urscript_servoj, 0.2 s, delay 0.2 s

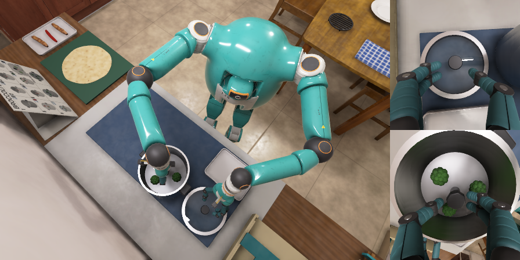R joints 100 47 -73 68 -85 94 23, 581 -177 176, -2 -1 -100, -95 -32 3, 43, tips 0 -31 145, 12 29 147, -12 30 147. L joints 89 40 -72 79 -110 61 -57, 636 45 93, 41 -23 -88, -47 -88 1, 51, tips 0 34 145, 12 -33 147, -12 -33 147. Torso joints 466. Base. Camera 731 -32 1028, -39 -10 -92, -33 94 4
servoj([1.7421, 0.8281, -1.2715, 1.1821, -1.4779, 1.6474, 0.4065]) # right
rq_move(168) # right
set_thumb([0.000, -0.031, 0.145]) # right
set_index([0.012, 0.029, 0.147]) # right
set_middle([-0.012, 0.030, 0.147]) # right
servoj([1.5531, 0.7012, -1.2521, 1.3748, -1.9152, 1.0716, -0.9925]) # left
rq_move(153) # left
set_thumb([0.000, 0.034, 0.145]) # left
set_index([0.012, -0.033, 0.147]) # left
set_middle([-0.012, -0.033, 0.147]) # left
set_torso([0.466])
set_base([0.000, 0.000, 0.0000])

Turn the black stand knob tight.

servoj([1.7320, 0.8360, -1.2541, 1.2251, -1.5152, 1.6502, -0.5325]) # right
set_thumb([0.000, -0.030, 0.145]) # right
set_index([0.012, 0.030, 0.146]) # right
set_middle([-0.012, 0.029, 0.147]) # right
rq_move(152) # left
set_thumb([0.000, 0.035, 0.145]) # left
set_index([0.012, -0.034, 0.147]) # left
set_middle([-0.012, -0.034, 0.147]) # left
set_base([0.000, 0.000, 0.0001])
